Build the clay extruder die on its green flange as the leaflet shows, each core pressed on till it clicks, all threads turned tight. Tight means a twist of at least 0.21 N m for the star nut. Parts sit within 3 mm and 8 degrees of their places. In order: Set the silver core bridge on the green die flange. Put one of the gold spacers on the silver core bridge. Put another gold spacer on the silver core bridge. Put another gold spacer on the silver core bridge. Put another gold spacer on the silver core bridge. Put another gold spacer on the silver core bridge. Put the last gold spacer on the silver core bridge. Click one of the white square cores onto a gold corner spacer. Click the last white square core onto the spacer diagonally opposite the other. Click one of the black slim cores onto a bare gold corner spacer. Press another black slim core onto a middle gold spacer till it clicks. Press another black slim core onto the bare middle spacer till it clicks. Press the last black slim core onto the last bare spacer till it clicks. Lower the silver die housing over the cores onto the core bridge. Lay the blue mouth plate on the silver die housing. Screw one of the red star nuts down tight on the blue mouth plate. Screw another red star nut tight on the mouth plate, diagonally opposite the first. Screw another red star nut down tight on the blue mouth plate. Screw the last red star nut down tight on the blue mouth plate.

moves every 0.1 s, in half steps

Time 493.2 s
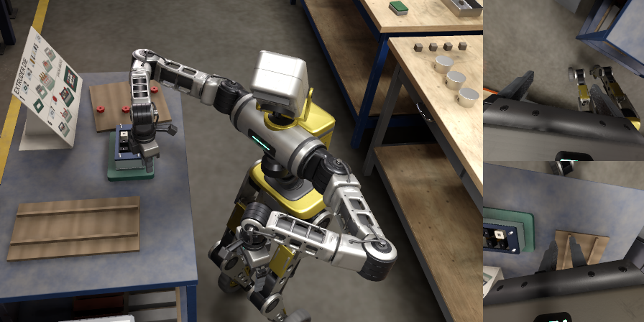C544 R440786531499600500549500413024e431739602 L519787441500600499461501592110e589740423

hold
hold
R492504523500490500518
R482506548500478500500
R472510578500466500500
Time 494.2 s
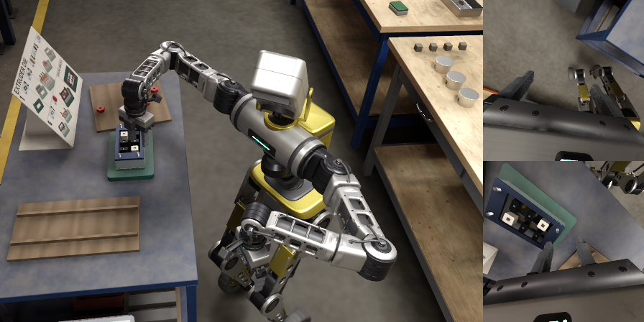C544 R427791568500600500588500452042e449749633 L519787441500600499461501592110e589740423

R460516613500450500500
R460516613501450502500e572528551
R459516615502448501500e563528539
R458516613502448499500e557520532
R458516613502450499500e548516524
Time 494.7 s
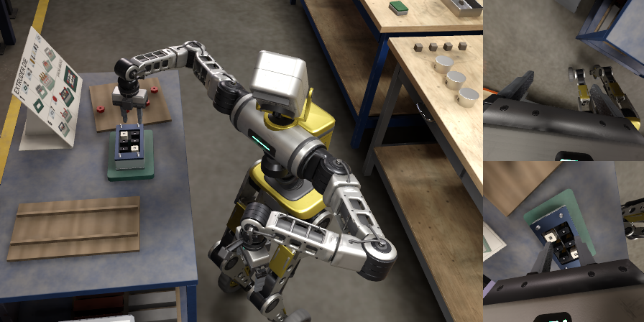C544 R416796598500600500600500496042e467756645 L519787441500600499461501592110e589740423

R458516613501450502500
R458516613500448500500
R459516615502448499500
R458516613502448501500e509502504
R460518611501450502500e500502500
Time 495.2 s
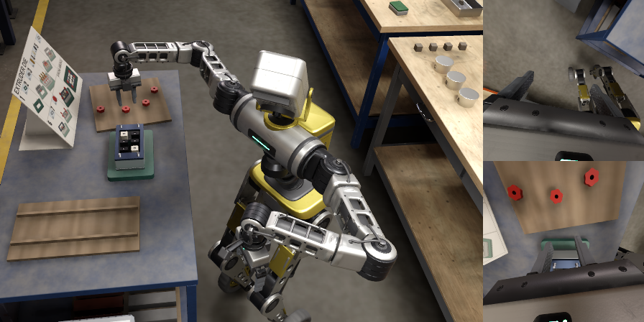C544 R406800629500600500591500541042e474757649 L519787441500600499461501592110e589740423

R462522602501454502500e493498498
R468530586501460502500e486496495
R477546554502474501500
R487556527502486501500
R494550508
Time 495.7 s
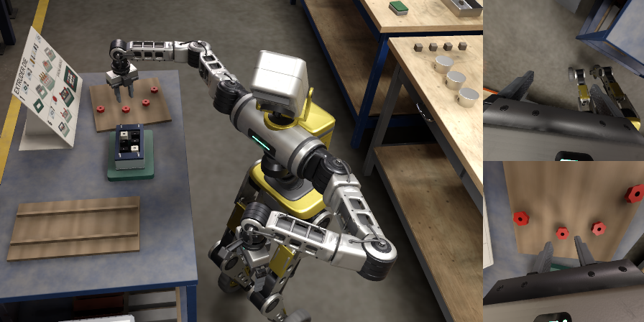C544 R400811645500600500578500563042e472757648 L519787441500600499461501592110e589740423

R496534501
R498518499
R499508498
hold
hold
hold
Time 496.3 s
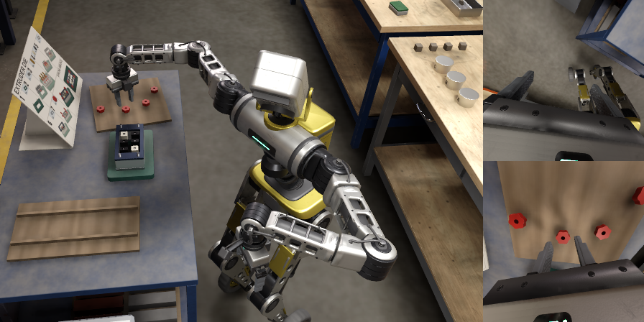C544 R400815645500600500578500563042e472757648 L519787441500600499461501592110e589740423

R499524498
R499546496e495508497
R499546496e495510497
R499532498
R500518500500502500500
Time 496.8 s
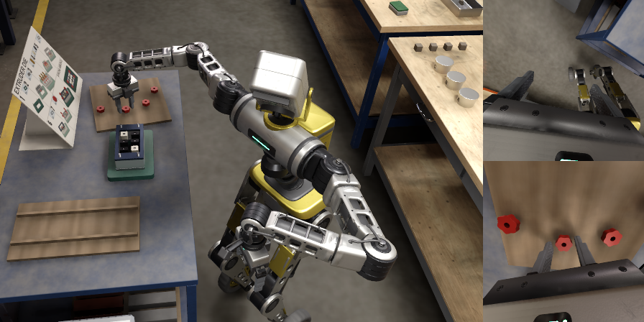C544 R400823644500600500578500563042e471758647 L519787441500600499461501592110e589740423

hold
hold
hold
R500500500500500500460
R500500500500500500460
R500500500500500500460
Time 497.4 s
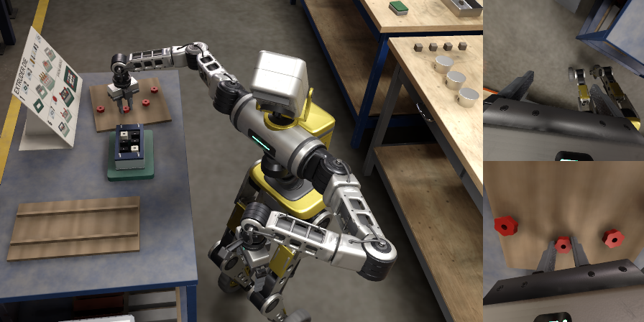C544 R400824644500600500579500562029e471758647 L519787441500600499461501592110e589740423

R500500500500500500490
R500484500500500500490
R500458500500500500490
R502434491500494500500
R504418478500486500500e501496502
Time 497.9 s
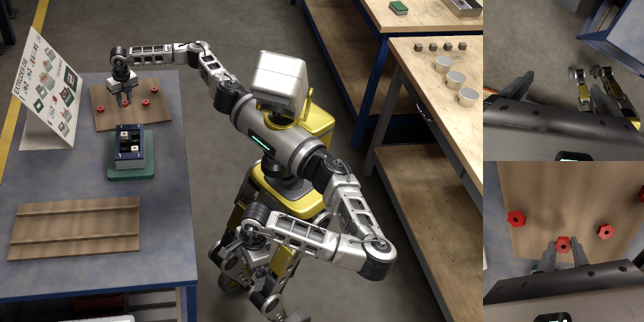C544 R400814643500600500577500564029e472757648 L519787441500600499461501592110e589740423

R507422448499472498500e500496500
R509440412499452498500e491494496
R514458386500438500500e481496493
R516468375500432500500e474496488
R516478371498430499500e467494484
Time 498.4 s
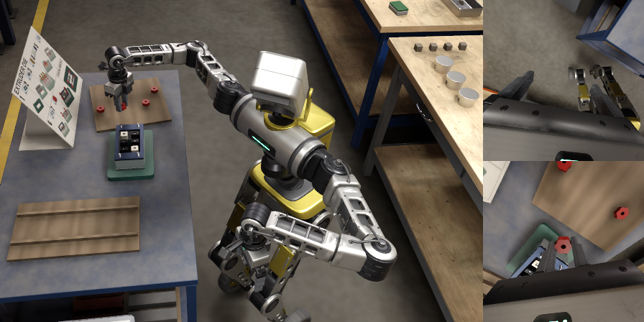C544 R403801617500600501536500593029e469756647 L519787441500600499461501592110e589740423

R516488369498428499500e457486479
R518496369499426498500e451486472
R518500369500426500500
R516500371498430501500
R517502375498432499500
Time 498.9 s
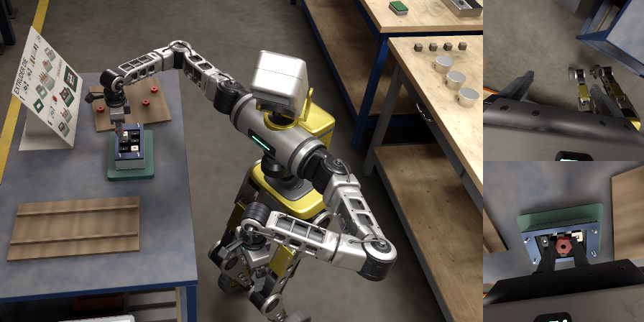C544 R407800586500600501477499597029e456752639 L519787441500600499461501592110e589740423

R515502390499440498500
R512506414500452500500
R507512442498468501500
R504514470498484501500
R501512489500494500500
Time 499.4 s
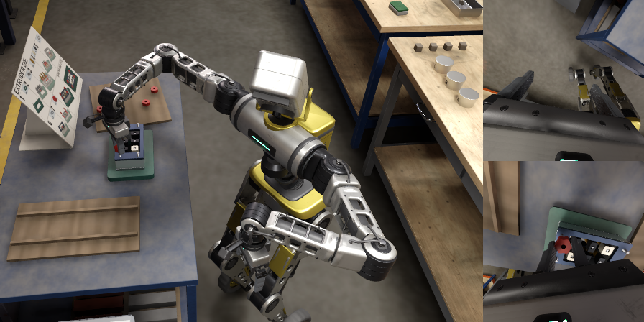C544 R410802565500600500442500581029e445749629 L519787441500600499461501592110e589740423

R499508496
hold
hold
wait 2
R500510500498500501500
R502518499
